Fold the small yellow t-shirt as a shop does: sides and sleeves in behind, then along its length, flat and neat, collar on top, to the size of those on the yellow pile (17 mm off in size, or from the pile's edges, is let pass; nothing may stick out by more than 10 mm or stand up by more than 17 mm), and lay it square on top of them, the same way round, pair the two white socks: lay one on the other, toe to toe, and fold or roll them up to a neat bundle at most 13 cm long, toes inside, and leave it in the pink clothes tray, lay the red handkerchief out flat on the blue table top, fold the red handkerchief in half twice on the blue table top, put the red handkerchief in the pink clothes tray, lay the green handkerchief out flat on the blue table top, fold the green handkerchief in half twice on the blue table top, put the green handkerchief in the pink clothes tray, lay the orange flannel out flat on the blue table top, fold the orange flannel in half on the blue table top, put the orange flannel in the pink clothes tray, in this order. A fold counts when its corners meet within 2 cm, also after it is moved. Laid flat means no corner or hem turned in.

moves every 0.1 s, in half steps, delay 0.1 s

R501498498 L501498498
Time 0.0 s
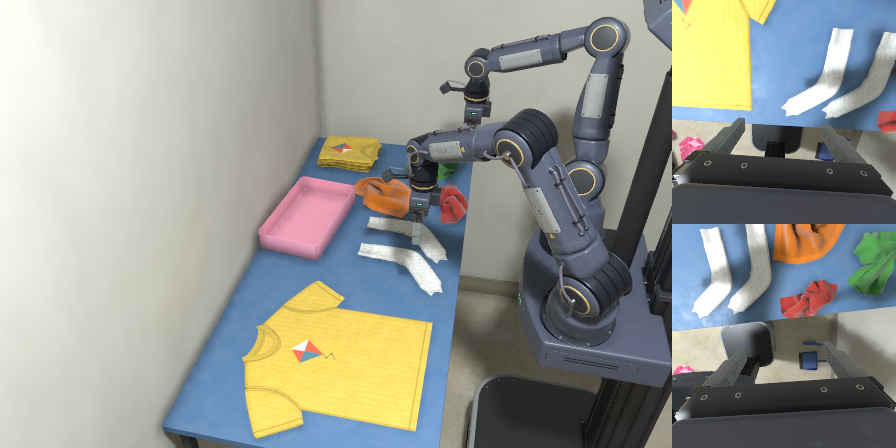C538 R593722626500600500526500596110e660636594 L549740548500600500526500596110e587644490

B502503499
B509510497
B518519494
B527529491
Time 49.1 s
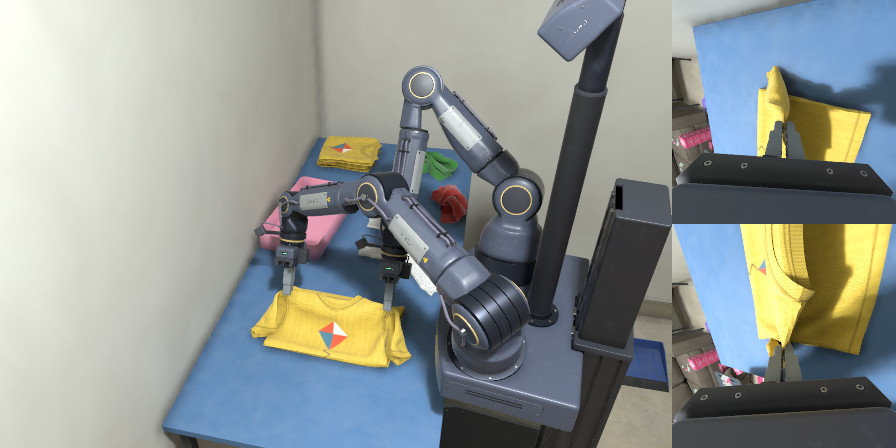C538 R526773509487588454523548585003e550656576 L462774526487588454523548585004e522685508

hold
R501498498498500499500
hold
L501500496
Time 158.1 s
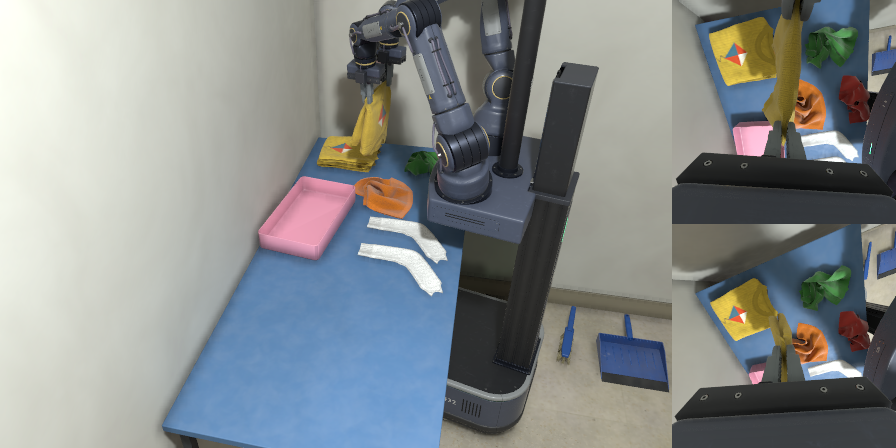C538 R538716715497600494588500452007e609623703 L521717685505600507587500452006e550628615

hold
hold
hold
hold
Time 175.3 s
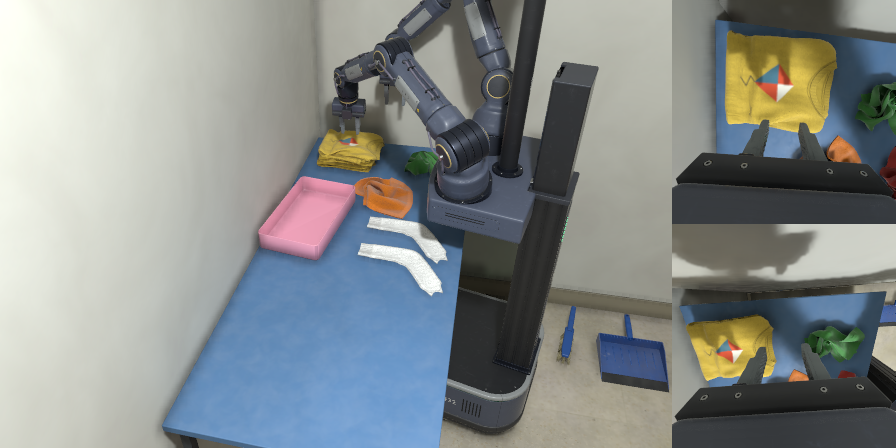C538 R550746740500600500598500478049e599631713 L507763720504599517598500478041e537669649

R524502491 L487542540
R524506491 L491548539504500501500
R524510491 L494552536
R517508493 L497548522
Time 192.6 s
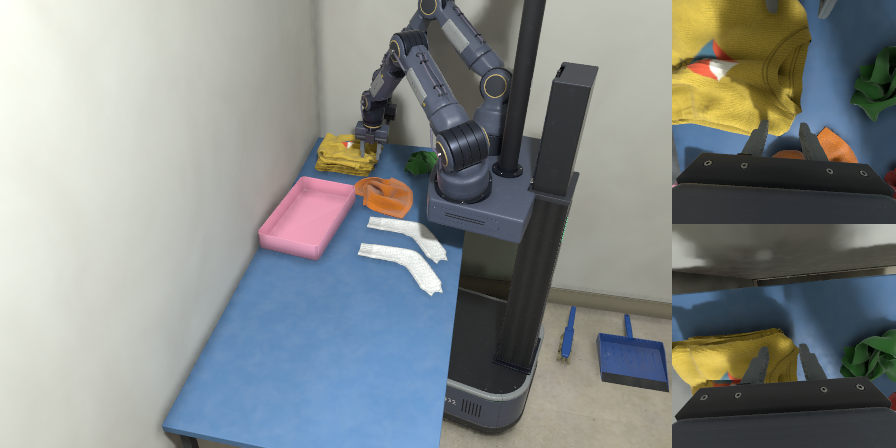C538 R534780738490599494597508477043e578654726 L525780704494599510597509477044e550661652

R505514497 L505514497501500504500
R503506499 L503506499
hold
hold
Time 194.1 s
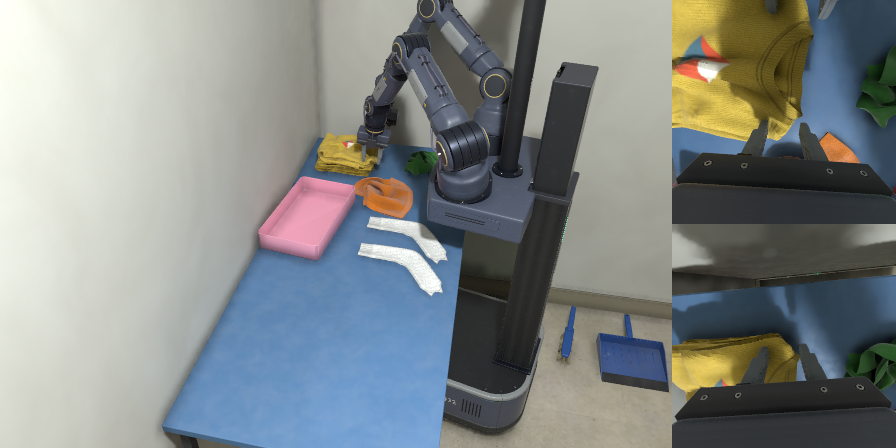C538 R534783738489599494597510477043e577656728 L525784704492599510597510477044e551664654

R501504498 L501502496
L501504498
R501502498 L501502498
R501502498
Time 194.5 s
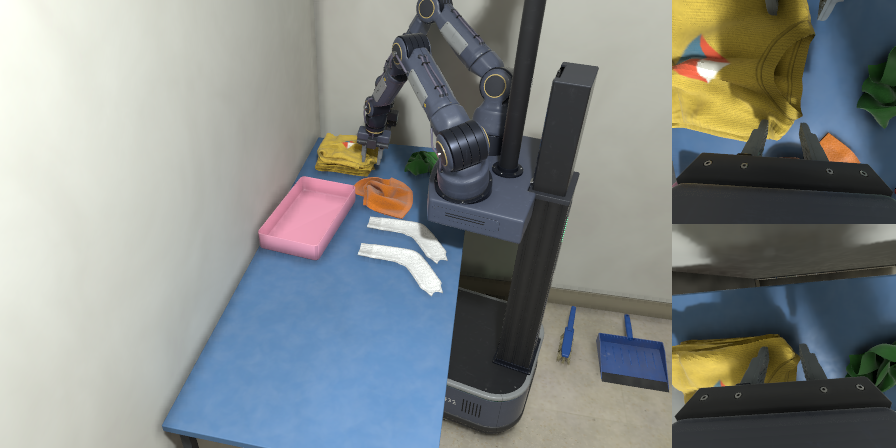C538 R534784738489599494597510477044e577657728 L525784704492599511597511477044e551664654

L501502496
hold
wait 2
R501500498500500500496 L501502498499500497495
hold
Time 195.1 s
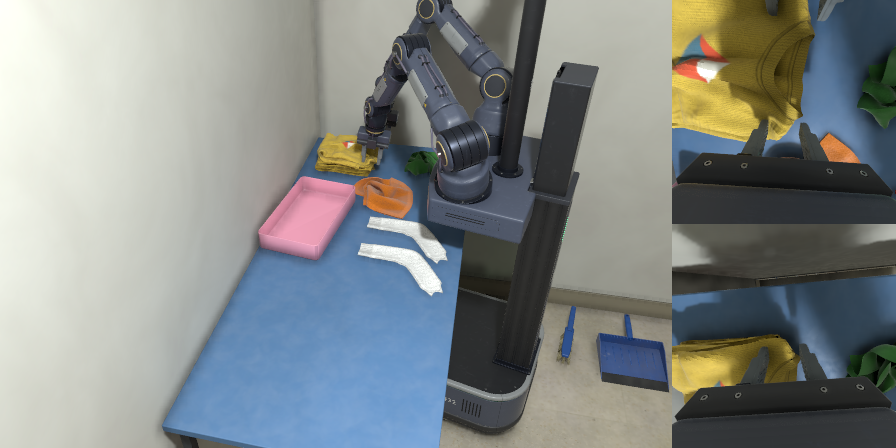C538 R534784738488599495597510477044e577657728 L525784704491599510597511477044e551664654

R499500497500500500492 L499502497500500500492
R499500497 L499502497
R498502499500500500497 L496502499500500500489
R496502499
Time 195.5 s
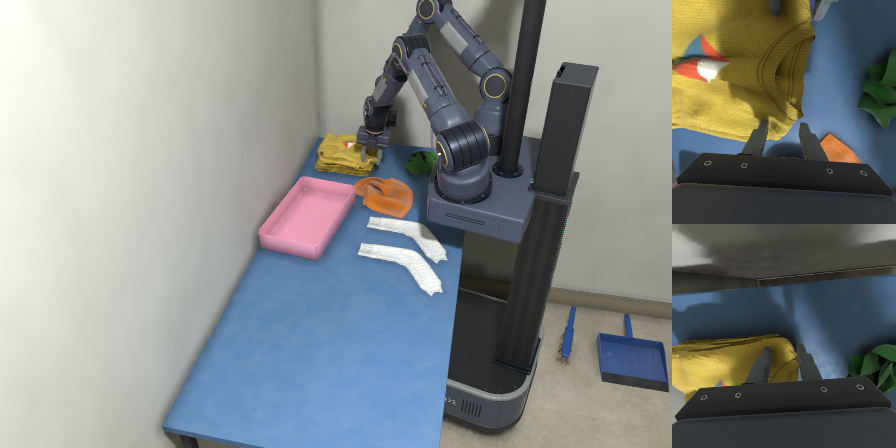C538 R534784738488599495597511477033e577658728 L525784704491599510597511477042e551664654

R499500497501500498497 L497502497501500498494
R498500499 L499502497
R498502499500500500497 L499502497501500498497
R496502499500500500500 L498502499
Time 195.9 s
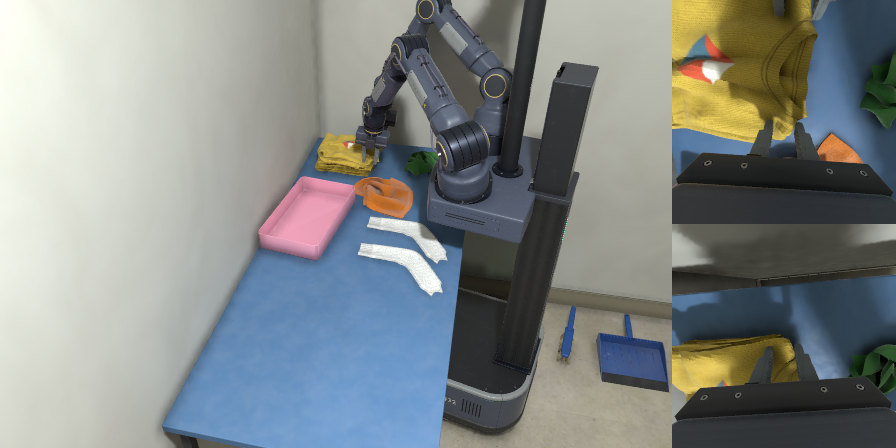C538 R533784739488599495597510477027e577658728 L524784704492599511597511477027e550665654

R499502497500500500497 L498502499498500499496
R496500499
R498502499501500498497 L499504497500500500497
R496502499 L497502497
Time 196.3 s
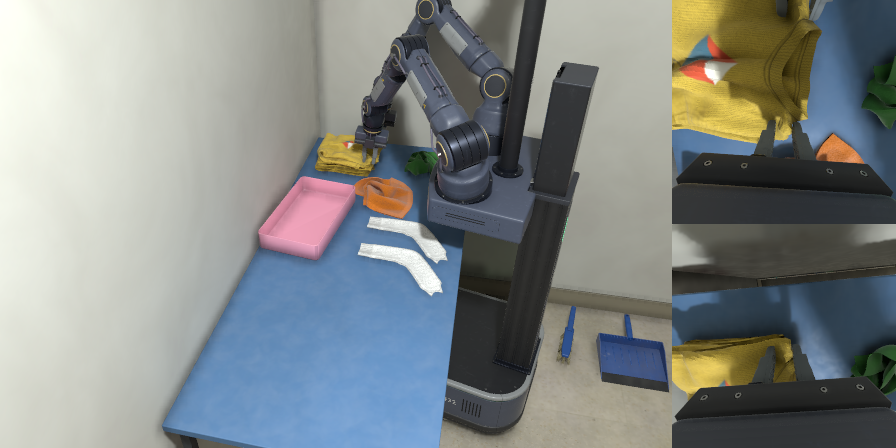C538 R532784739488599495597510477021e576658728 L523784705491599510597511477020e550665654

R497500497500500500496 L497502497501500498497
R496502499500500500500
R498502499500500500497 L498502499500500500497
R496502499 L496502499
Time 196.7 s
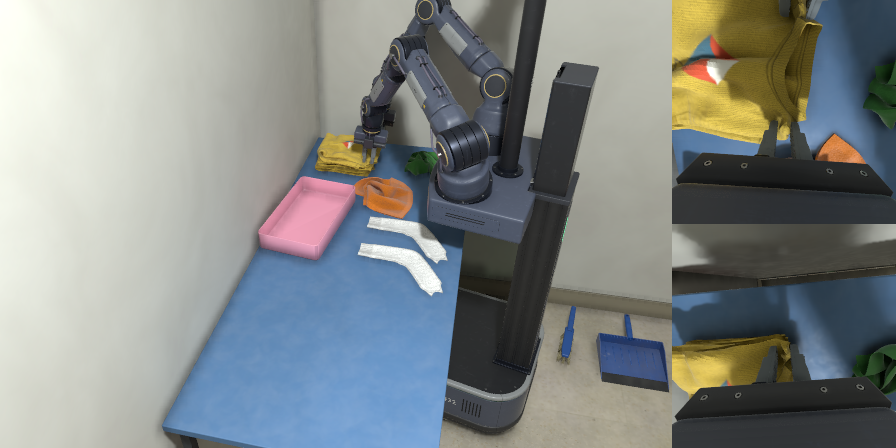C538 R532784739488599495597510477015e576658728 L523784705492599510597511477015e550665654

R498502499500500500493 L496504499501500498493
R494502498501500498493 L494502498501500498493
R494502498 L494502500
R494502500500500500500 L494502500
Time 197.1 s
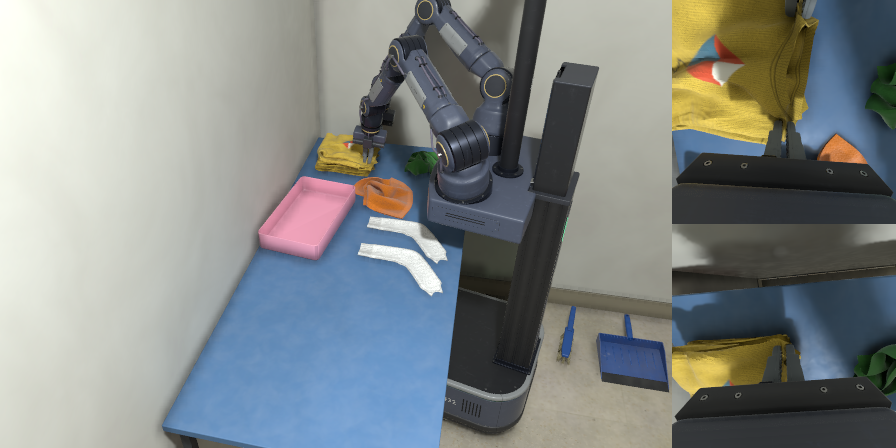C538 R531784739489599495597510476007e575659727 L522784705492599511597510477006e549665654

L496502499500500500495
R499502497
hold
hold
R496494499 L499494497
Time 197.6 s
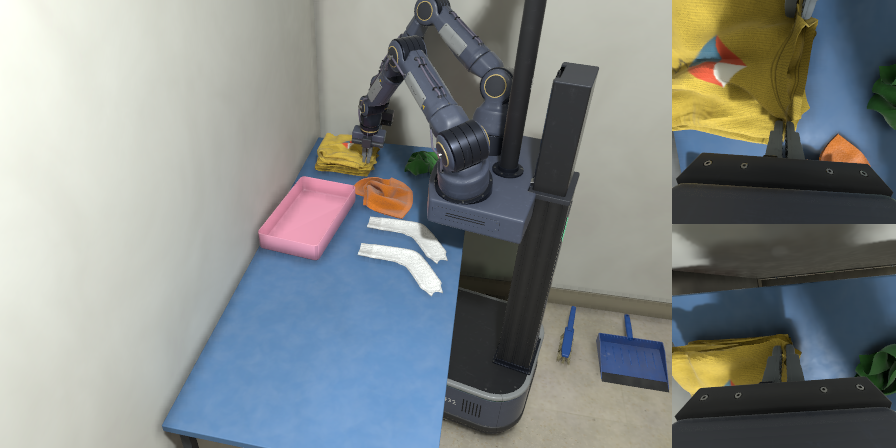C538 R530784739488599494597510476006e575659728 L521784705492599510597510477004e548666654

R492484499 L496486499
R487472500502500501495 L492474499
R487462502 L489464501
R484456503502500501500 L487458500
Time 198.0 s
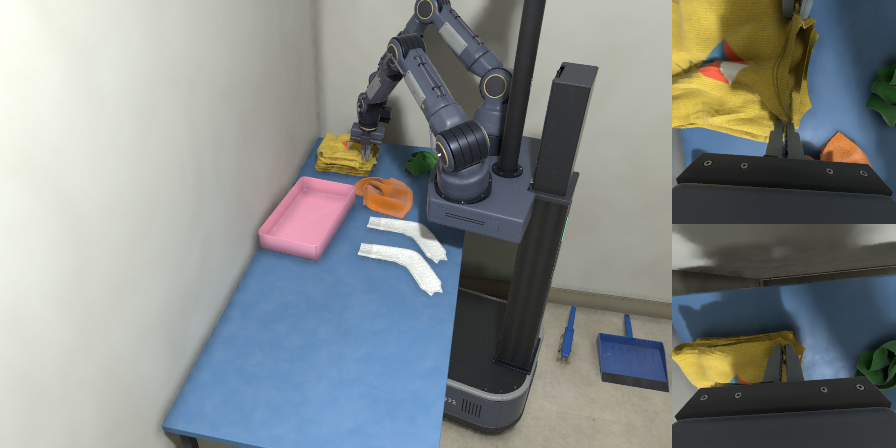C538 R528779740488599495597510476006e576656726 L519779705492599510597510477004e548663652

R480452504 L483454501502502501500
R475454504502500501500 L478454501501502503500
R473454504503500503500 L473454504501500503500
R473456504501500504500 L471456505501498504500
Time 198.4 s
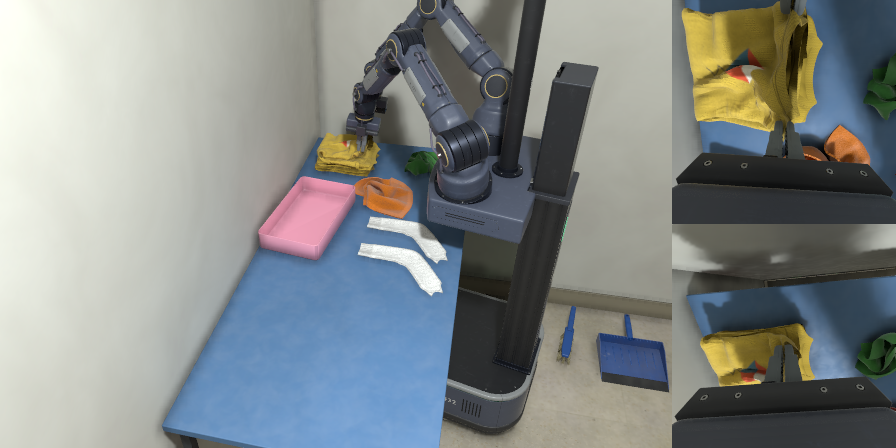C538 R523770741487599496597512477003e577651723 L515770706491599511596511476004e547658649

R471456505501500504500 L469456504501500504500
R471458505 L471458505501500504500
R472456503501500503500 L469456504503500505500
R470454502501500504500 L469456504
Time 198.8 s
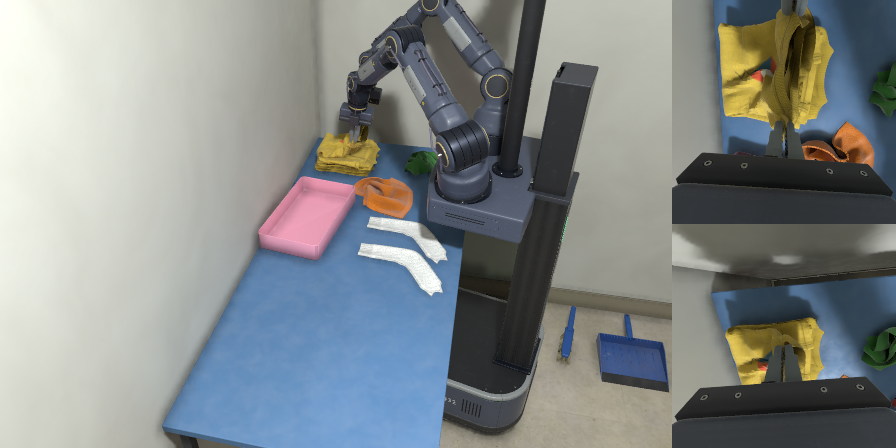C538 R517761743485599497596514477003e578649721 L508761708488599512596514476004e546655646

R469456504503500505500 L469456504501500504500
R469458504 L469458504501500504500
R466456506501500504500 L468456506
R469456504501500504500 L469456504501500503500
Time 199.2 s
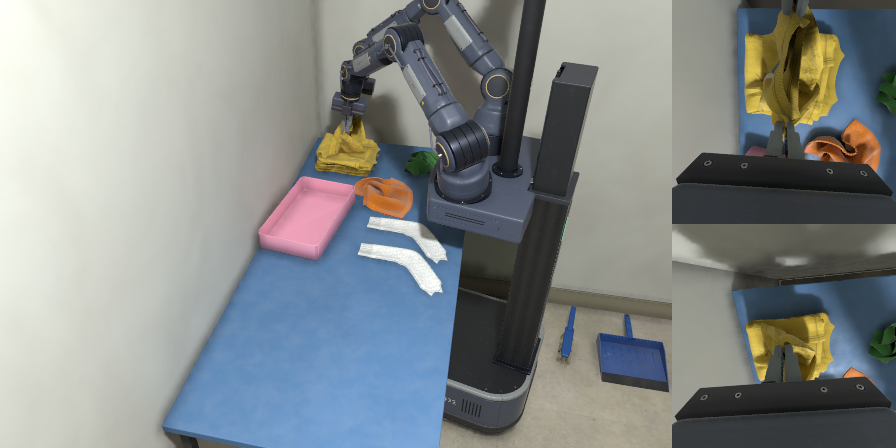C538 R510752744482598497596517477003e578647720 L501752709486598512596517476004e544654644

R472456503501500504500 L471456505503500505500
R478454501501500504500 L478456501
R485454501501500504500 L485454501501500504500
R494452500503500505500 L492452499501500504500
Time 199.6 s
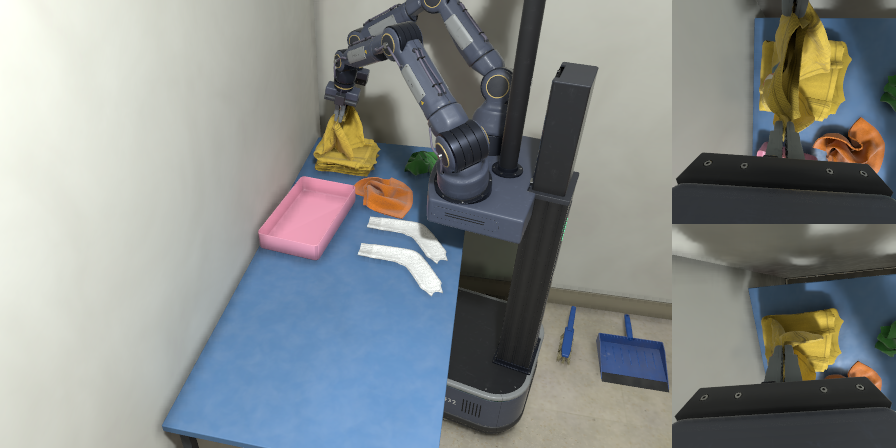C538 R505743745479598498595520477003e579645718 L496743710484598513595519476004e544651642

R499450497 L498450499503500505500
R501450496501500503500 L501450496501498504500
R501448496501500504500 L503448497501500504500
R505450497501500504500 L505450497501500504500
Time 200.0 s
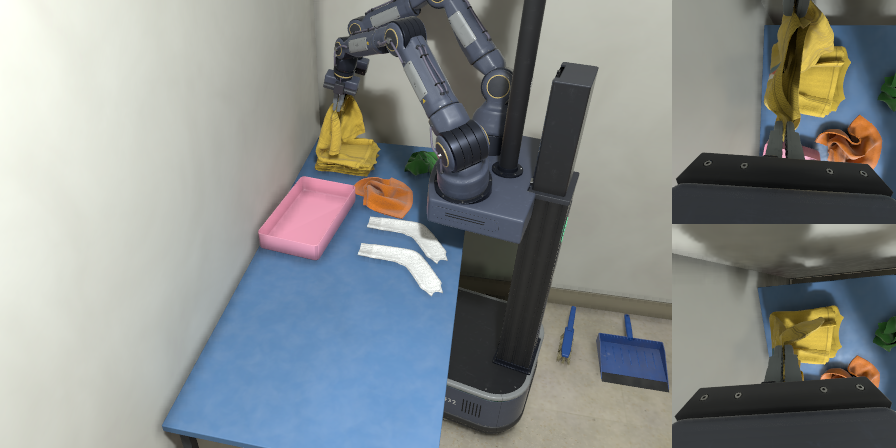C538 R504732745477597499595523477003e583641716 L496732711480597514595522477004e546647640

R506454496501500504500 L506454496501500504500e517484493
R506462496 L506462496e515488494
R506474496 L508474496e509492497
R503486497502500501500 L503486497
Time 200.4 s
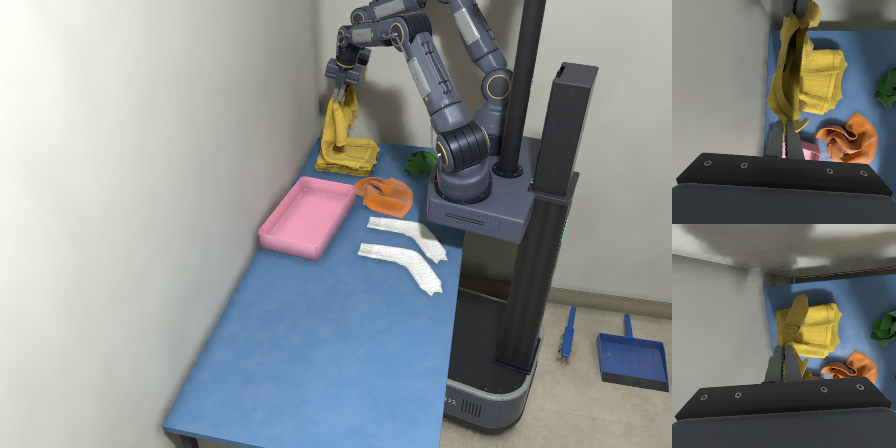C538 R506724745475597499594524477003e587638715 L497725710479597514594524477004e549644638

hold
hold
hold
hold
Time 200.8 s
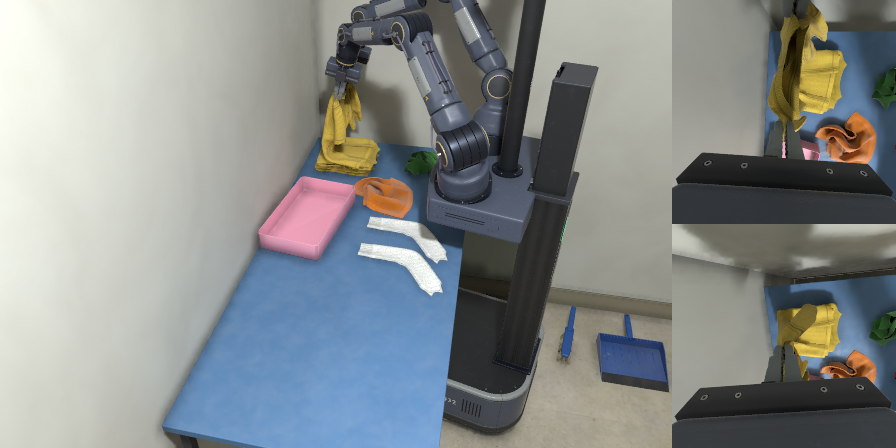C538 R506724745475597499594525477003e587637715 L497724710479597514594524477004e549644638

L501498496502500501500
hold
hold
hold
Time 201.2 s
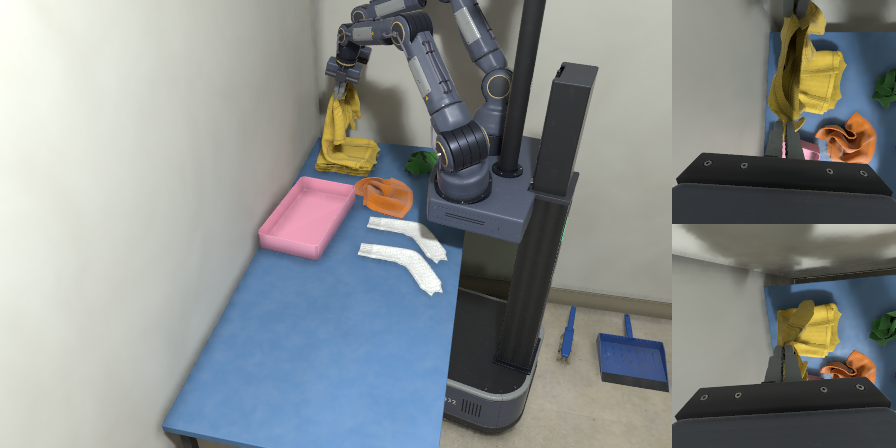C538 R506724745475597499594525477003e587637715 L497724710479597515594524477004e549643638

hold
hold
hold
hold
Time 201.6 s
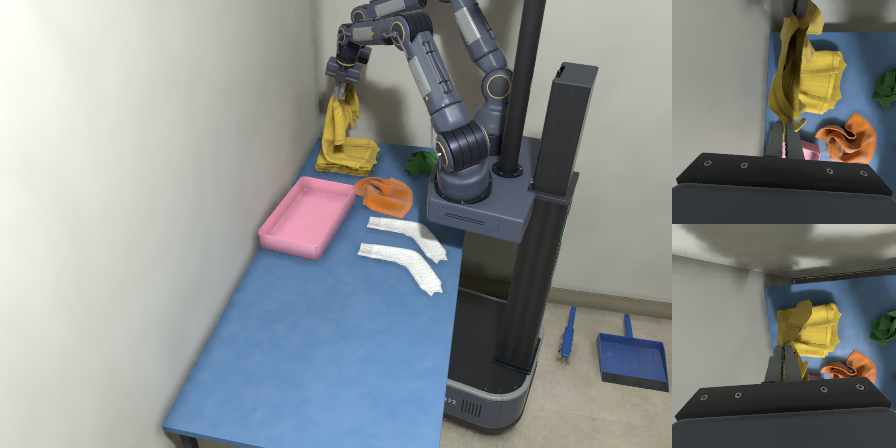C538 R506724745475597499594525477003e587637715 L497724710479597515594524477004e549643638

hold
hold
hold
hold
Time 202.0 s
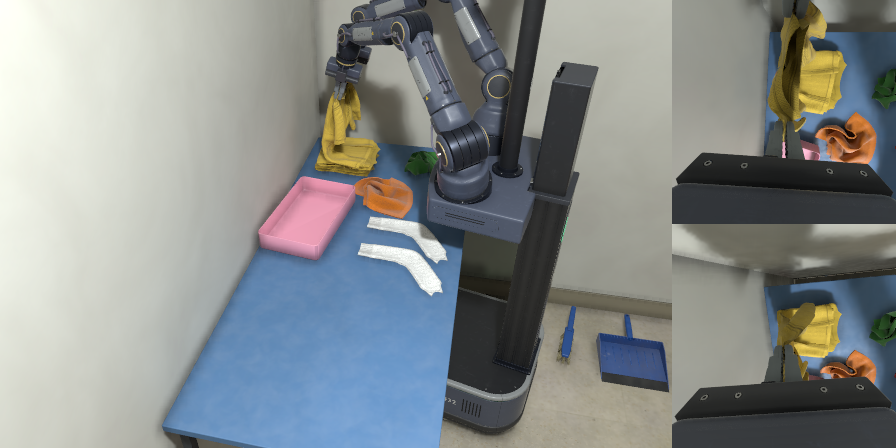C538 R506724745475597499594525477003e587637715 L497724710479597515594524477004e549643638

hold
hold
hold
hold
hold
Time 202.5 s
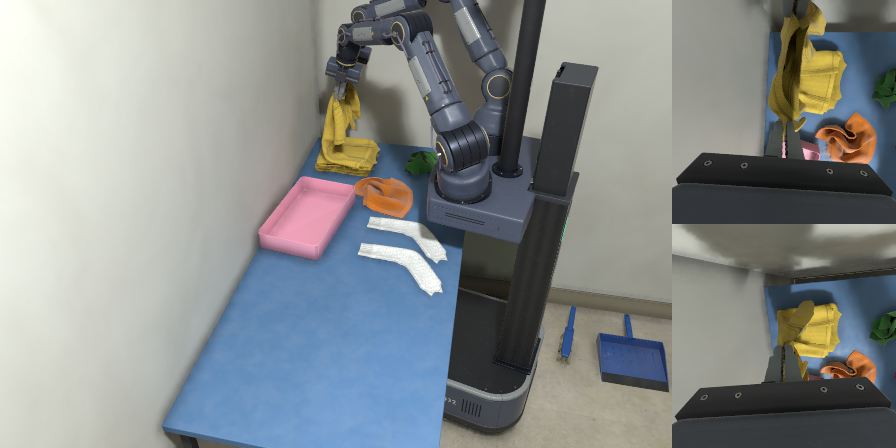C538 R506724745475597499594525477003e587637715 L497724710479597515594524477004e549643638

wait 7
R503486497 L503488497
R506474496500500500500 L506476496500500500500
R511460493499500497500 L511462493
R515452492 L515452492499500497500
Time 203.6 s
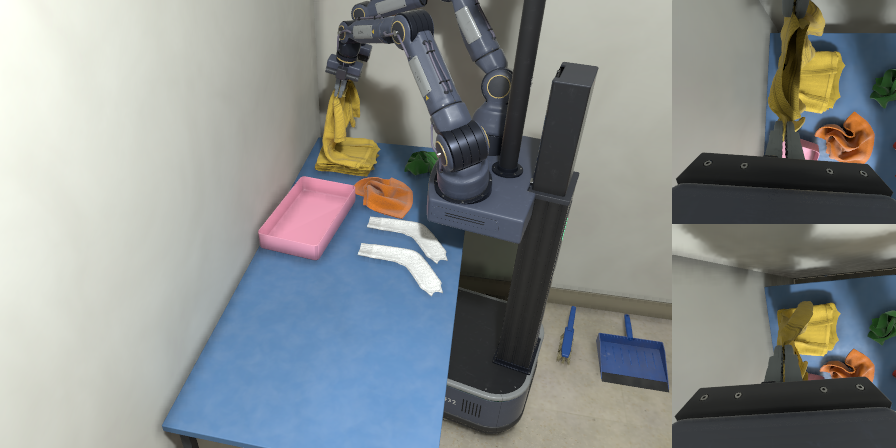C538 R507720745475597499594524477003e588636714 L498720710479597514594524477004e550642637

R518446491499500497500 L518444491499500496500
R520444490499500496500 L520444490499500496500
R523444487 L522446486499500496500
R525444487499500496500 L523446487
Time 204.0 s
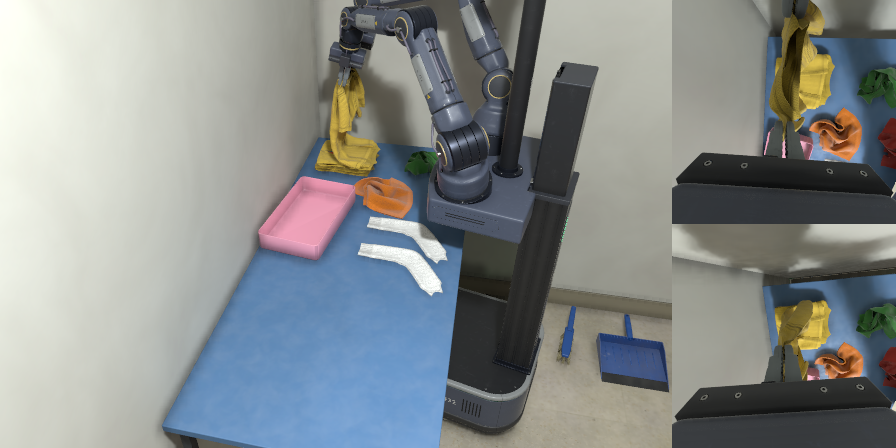C538 R511708743478597498595521477003e593632711 L502709708482597514595521477004e552638633

R528446486499502496500 L525446487499502496500
R529448484499502496500 L528448486497502495500
R534450482498504493500 L529448484497504495500
R536450481498504493500 L534448482499504496500
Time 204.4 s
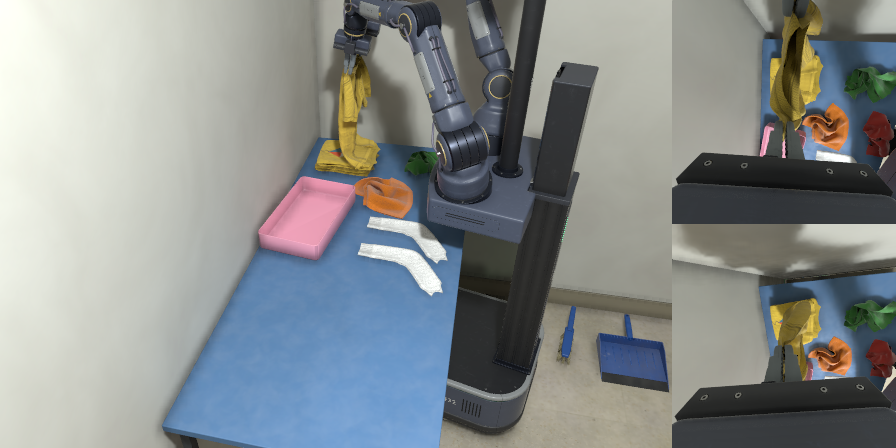C538 R517697740481598498595518475003e598628709 L508698706485598513595517475004e554634629

R541448480499504496500 L534448480499504496500
R542450476499504496500 L537450479497504495500
R542454474498506493500 L536454476497504495500
R541458474498506493500 L534460475498504493500
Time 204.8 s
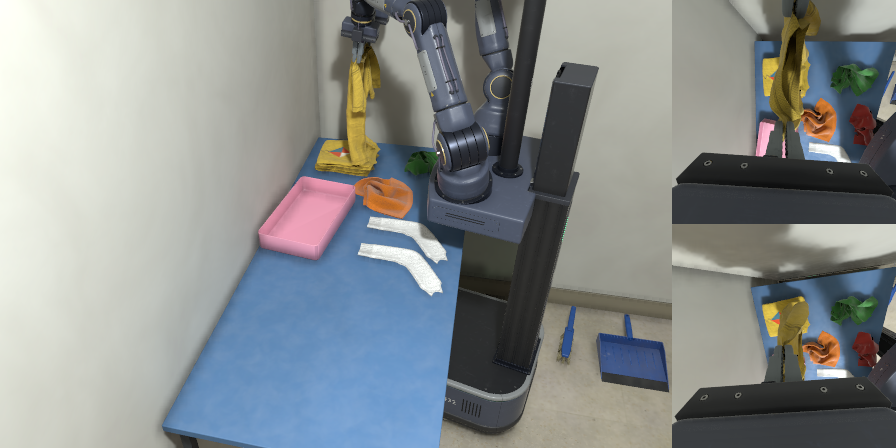C538 R525687736485599498595514472003e606625705 L515687702489599512595514472004e556630624

R541464472497504495500 L534464474500506494500
R539470471497504495500 L532468475499506496500
R536474470499506496500 L530474472497506495500
R532478467499506496500 L525478468497506495500
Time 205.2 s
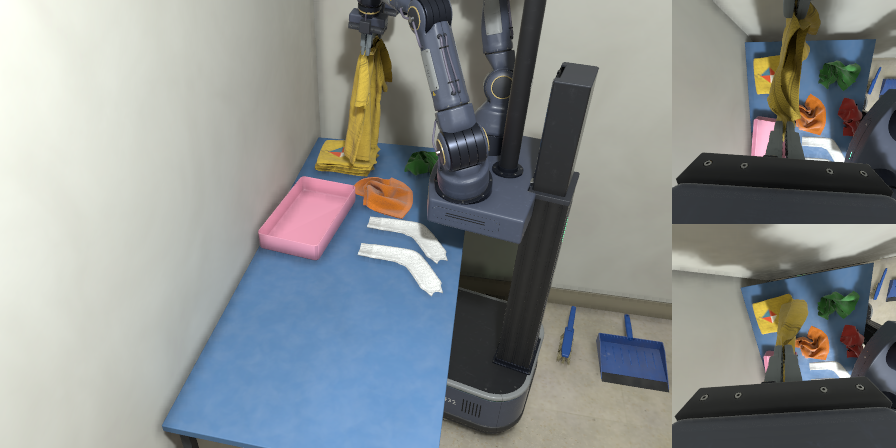C538 R533681731488599497594510468003e613622703 L522681697494599511594510468004e558627619

R530480462497506495500 L523480463499506496500
R529480457497506495500 L523480457499506496500
R529480451499506496500 L522480453497506495500
R529482446499506496500 L521482450497506495500e513484462
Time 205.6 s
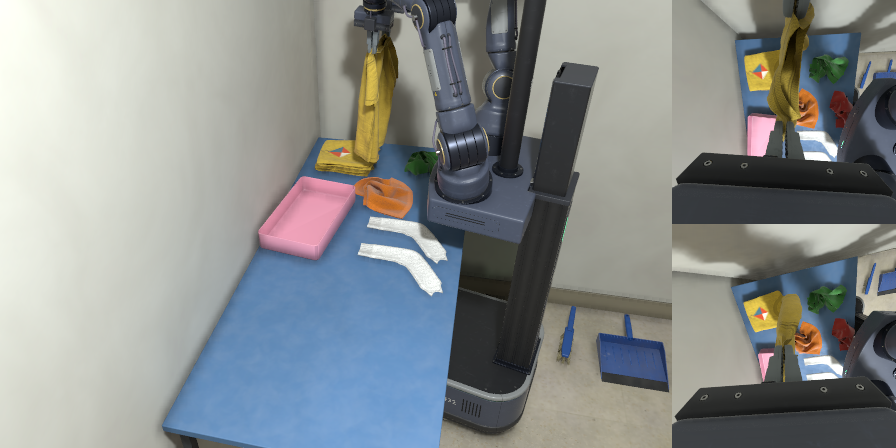C538 R539677722491600496593507464003e619621701 L526677689498599510593506464004e559623611

R525484443497508495500 L518484447497506497500
R525484439497508495500 L517484443497508497500
R524486434497506497500 L516486440499508496500
R522490434497506497500 L515488437499506496500
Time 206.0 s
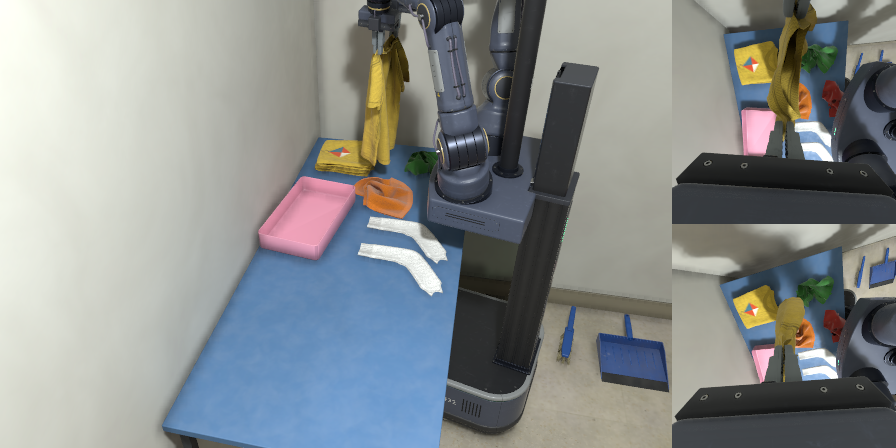C538 R544674710494600495591503459003e625620699 L530674678501600509591503459004e561620601

R520492435499506496500 L513492437497506495500
R518494441499506496500 L511494442497506497500
R513496454 L506496456499504497500
R510498465499502497500 L506498468499504497500
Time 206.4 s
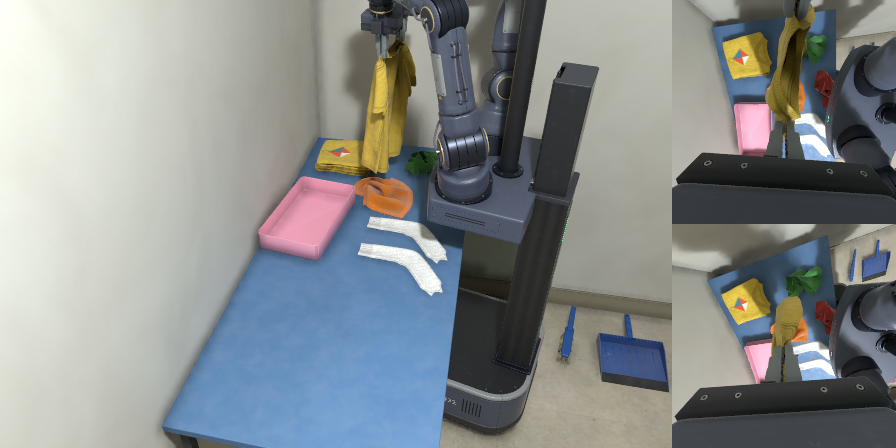C538 R548673698496600495590501456003e628620698 L532673666503600508590501456004e562618590

R506498481498502499500 L504500482
R503500492
L501498496
hold
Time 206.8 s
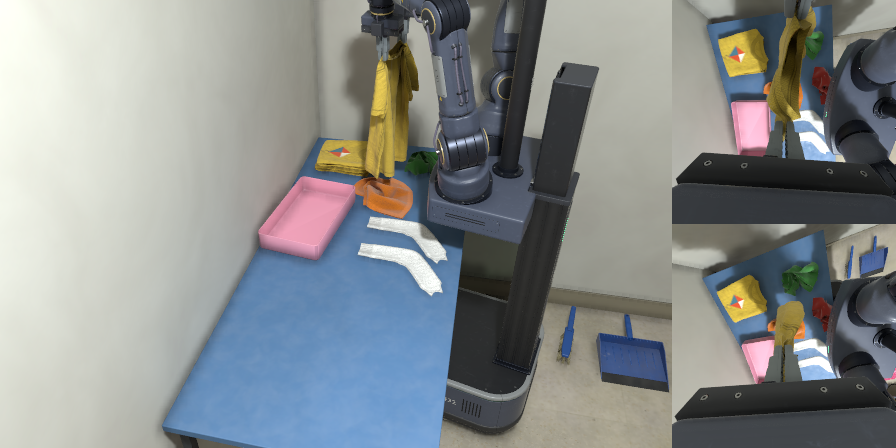C538 R548673696497600494589500455003e629620698 L532673664504600508589499455004e562618588

hold
L503498499 B499502500
B498507501
B495514503
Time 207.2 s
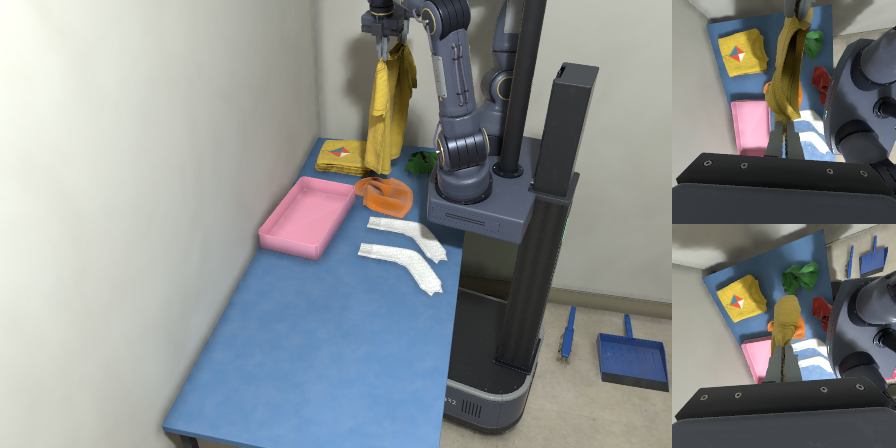C538 R548673695496600494589500455003e628620697 L532673663504600507589499455004e562618587

B492522505
B489529507
B487536508
B485542509
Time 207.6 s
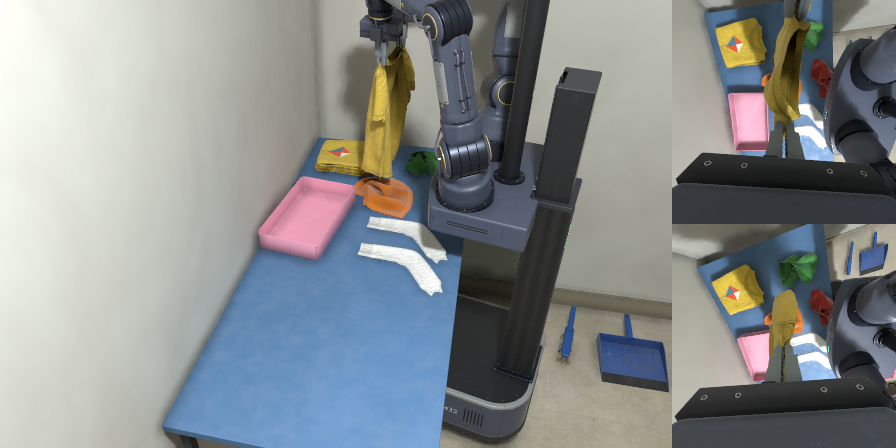C538 R545673681497600494590500457003e626620685 L530673649504600508590500456004e561618573

B483548510
B480554512
B478559513
B477562514
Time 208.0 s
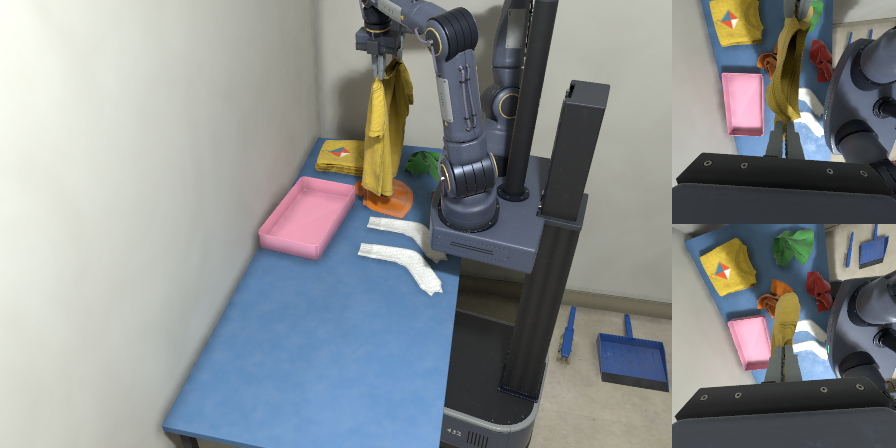C538 R541673655497600494592500460003e621620662 L526673623504600508591499459004e560618548

B476565514
B476566514
B475569515
B475568515
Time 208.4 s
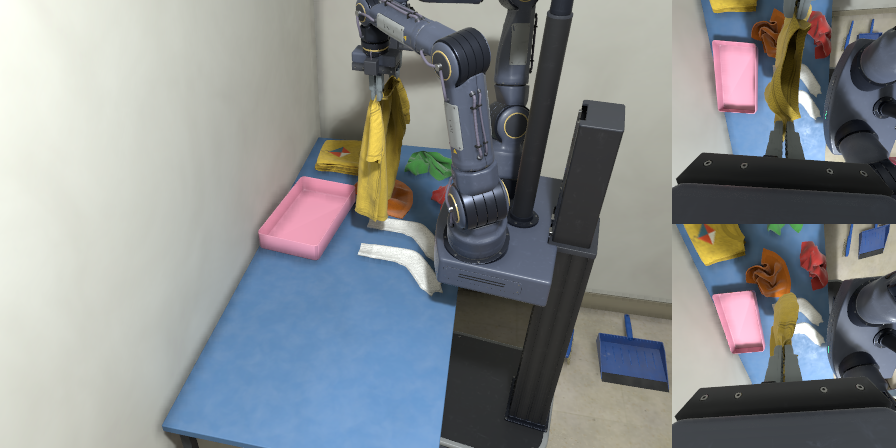C538 R536673622497600494593500464003e616620632 L523673589504600508593500463004e560618516

B474568515
B475567515
B476565514
B477562514
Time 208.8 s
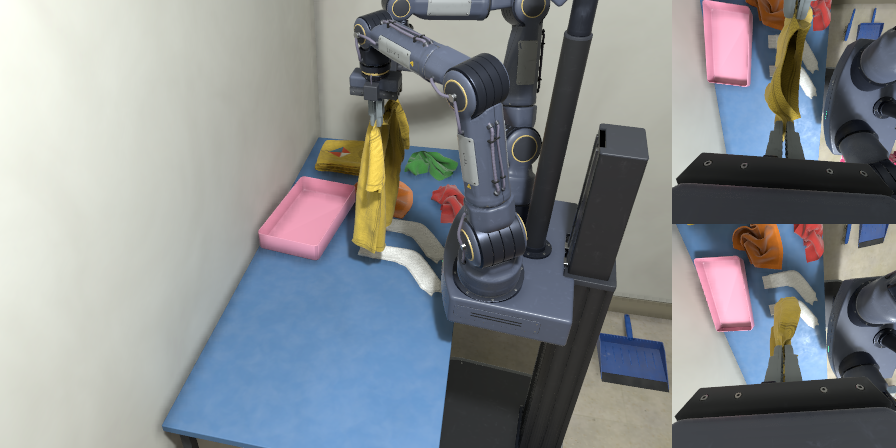C538 R533673588497600494595500468003e612620602 L521673555503600508595500467004e561618484

B478558513
B480554512
B483549510
B485543509
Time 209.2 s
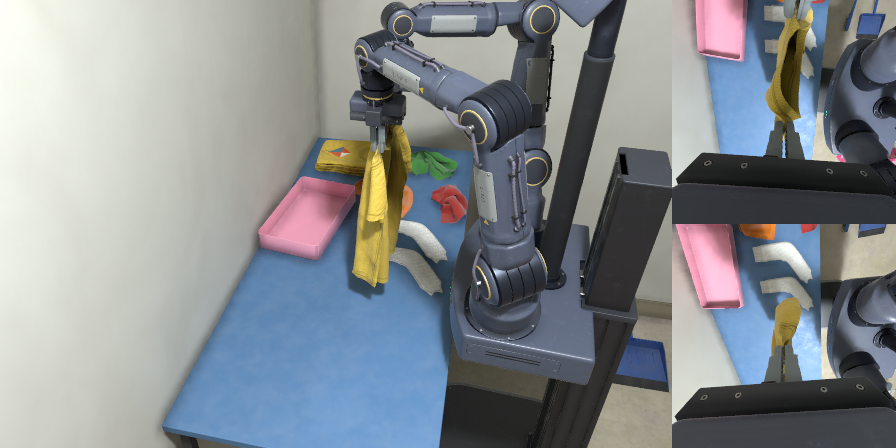C538 R531673561498600494596501471003e610620578 L521673527503600508596500471004e564618458

B487536508
B489529507
B492521505
B495514503
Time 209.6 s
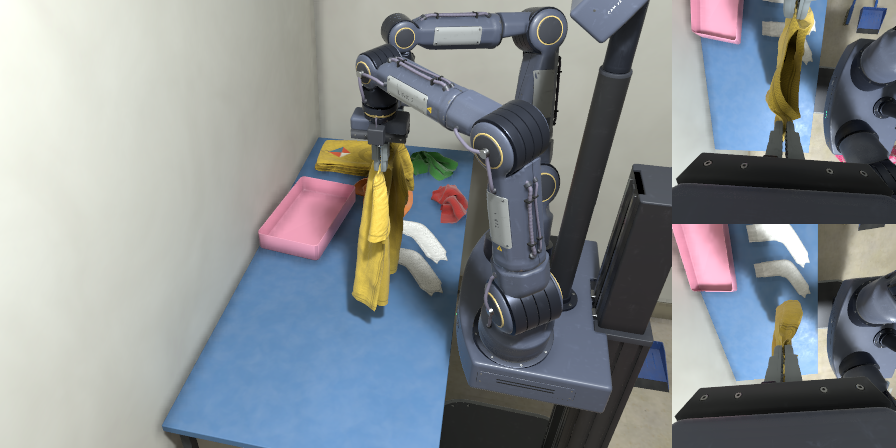C538 R531673545498600494596501473003e609620564 L521673511503600509596500473004e565618443

B498507501
hold
hold
hold
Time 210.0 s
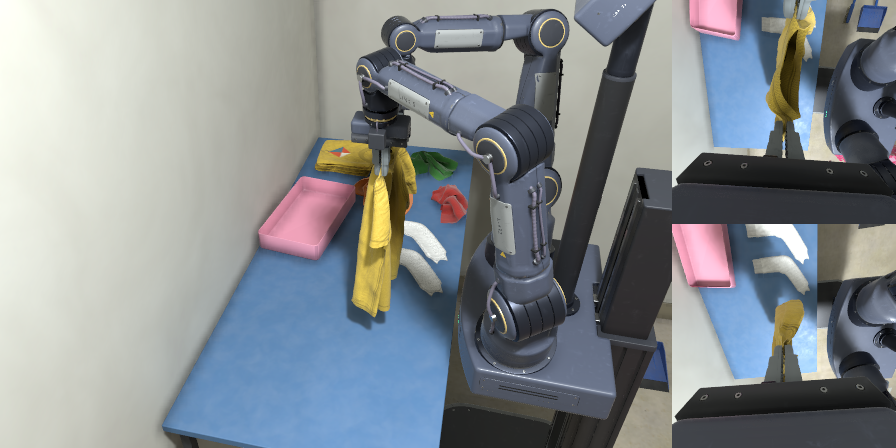C538 R531673544498600493596500473003e609620562 L521673510503600508596499473004e565618441

hold
hold
hold
R503498499
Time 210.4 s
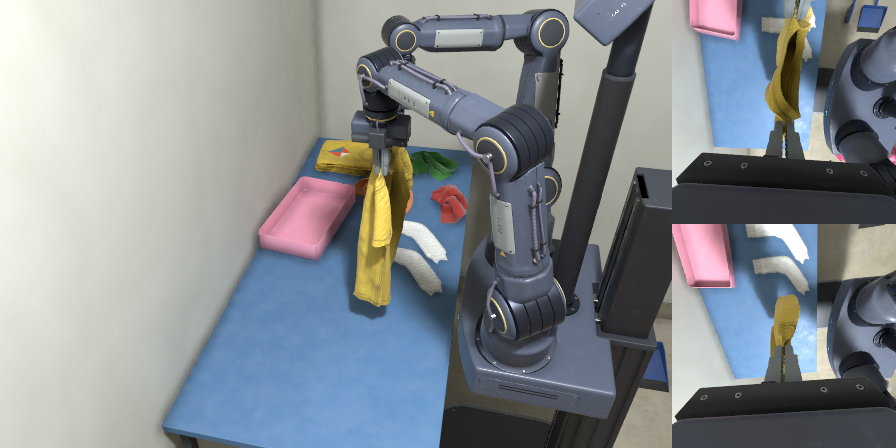C538 R531673544498600493596500473003e609620562 L521673510503600508596500473004e565618441

hold
hold
hold
hold
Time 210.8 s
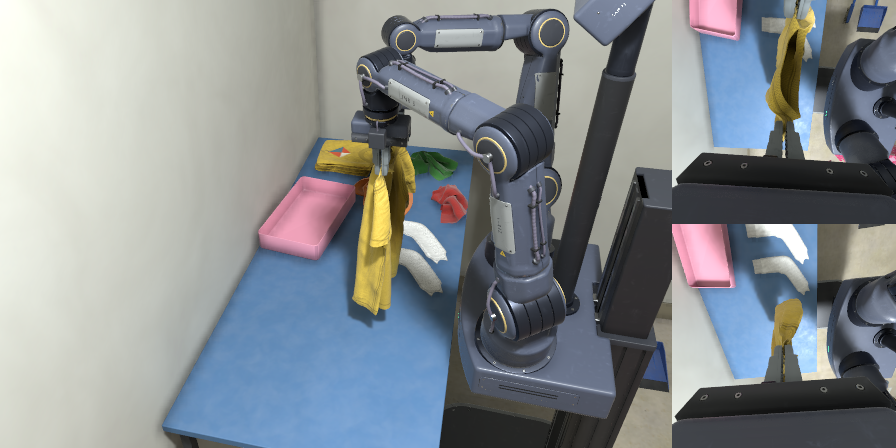C538 R531673544498600493596500473003e609620562 L521673510503600508596500473004e565618441

hold
hold
hold
hold
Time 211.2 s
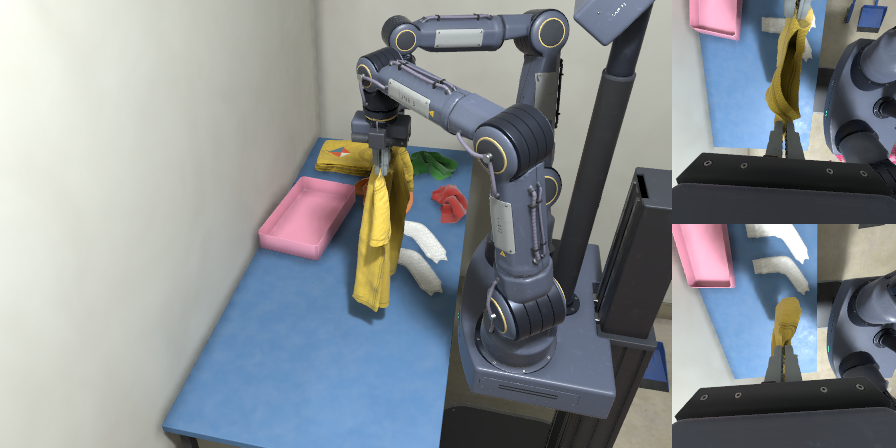C538 R531673544498600493596500473003e609620562 L521673510503600508596500473004e565618441

hold
hold
hold
hold
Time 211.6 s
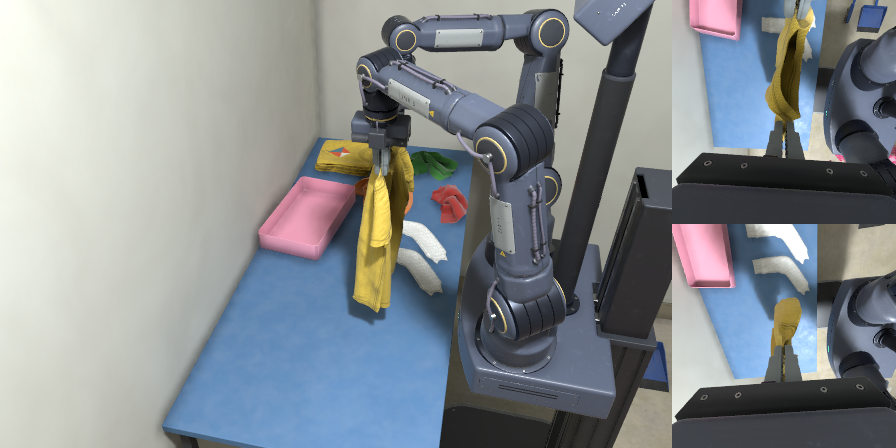C538 R531673544498600493596500473003e609620562 L521673510503600508596500473004e565618441

hold
hold
hold
hold
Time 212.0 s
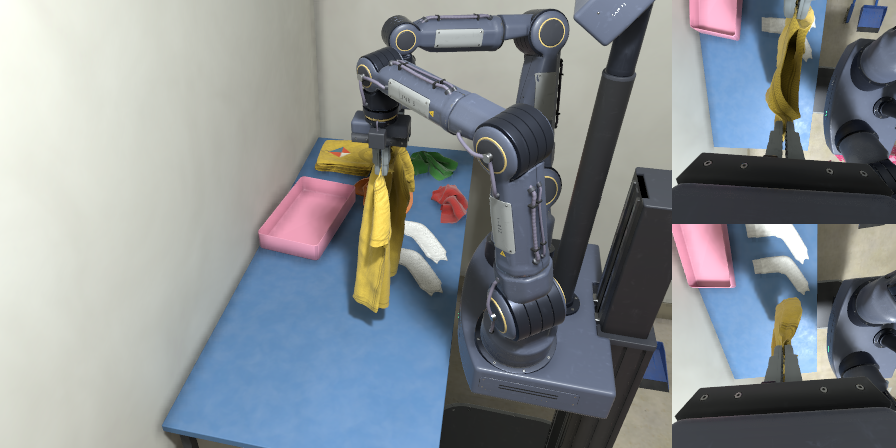C538 R531673544498600493596500473003e609620562 L521673510503600508596500473004e565618441

hold
hold
hold
hold
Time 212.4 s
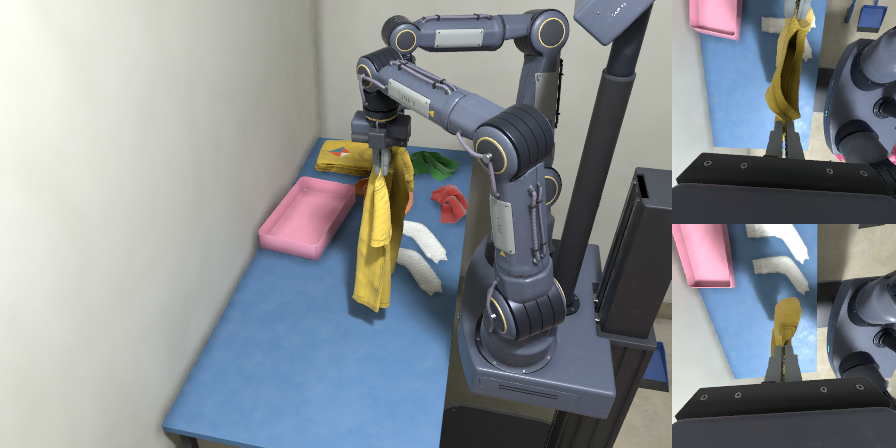C538 R531673544498600493596500473003e609620562 L521673510503600508596500473004e565618441

hold
hold
hold
hold
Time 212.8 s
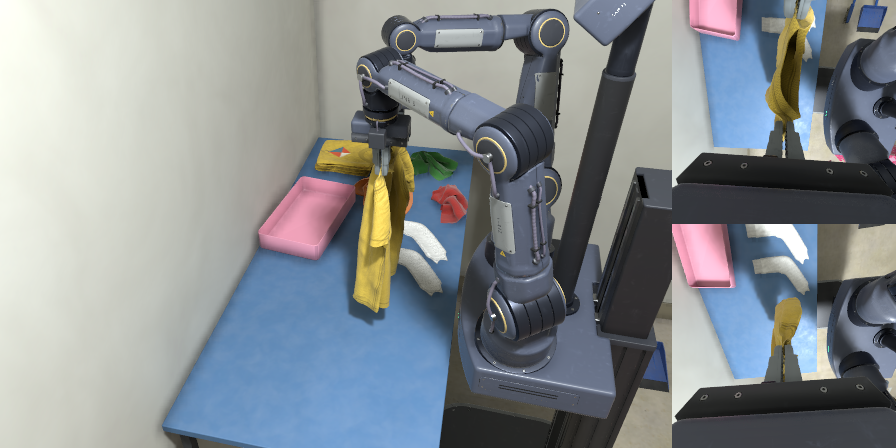C538 R531673544498600493596500473003e609620562 L521673510503600508596500473004e565618441

hold
R508500490 L508500490
R513500479 L514500477
R520500465 L521502463
R524502453 L524504453
R528508448 L528506448
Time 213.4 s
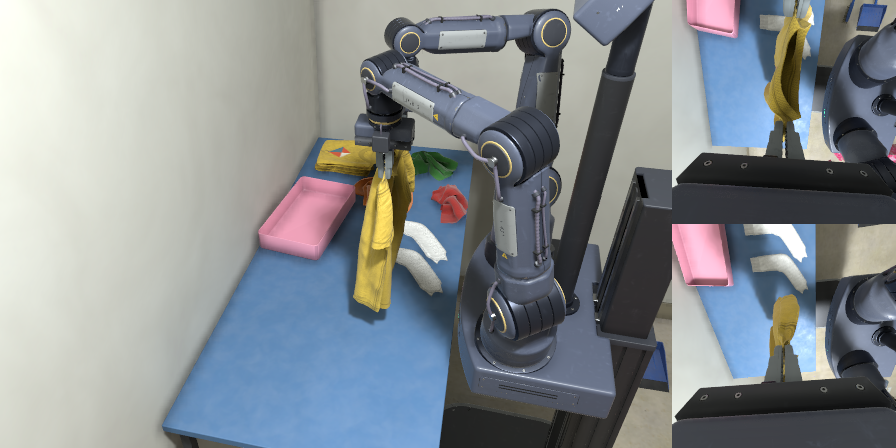C538 R534673539498600493596501473003e611620562 L524673504503600508596500473004e568617434

R530510449 L531510447
R534512450 L534514450
R533514452 L533516452
R534518455 L533516452
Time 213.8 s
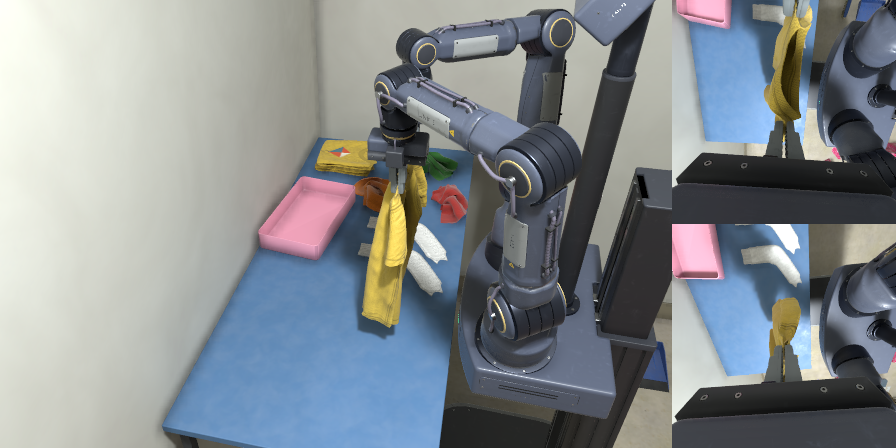C538 R540676528498600494596501473003e614620563 L530676494503600509596500473004e572618422

R534520455 L534518455
R534520456 L534520456
R535520459 L536522457500498500500
R539524458 L539524458
